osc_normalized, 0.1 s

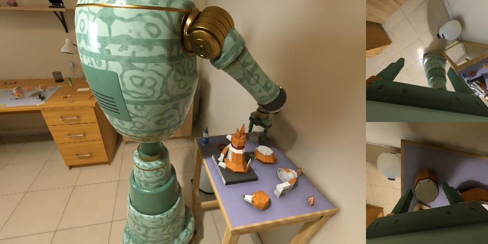R 463 -374 42, 0 0 -100, -36 -93 0, 75. L 455 242 365, 0 0 -100, 0 -100 0, 110. Base. Camera -434 -483 606, 70 48 -53, 58 -81 3

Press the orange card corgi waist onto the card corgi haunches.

[0.000, 0.000, -0.033, 0.000, 0.000, 0.000, -0.36, 0.000, 0.000, 0.000, 0.000, 0.000, 0.000, -1.00, 0.000, 0.000, 0.000]
